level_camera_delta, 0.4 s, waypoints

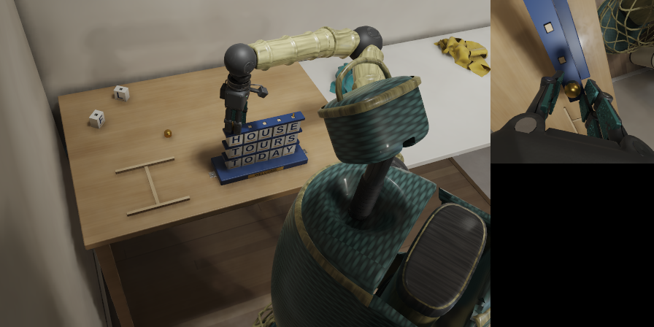R 31 959 1020, -1 100 0, -28 0 -96, 40. Base. Camera 1178, 5 75 67, 100 -6 0

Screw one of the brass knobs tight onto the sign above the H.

R500501499500468500474
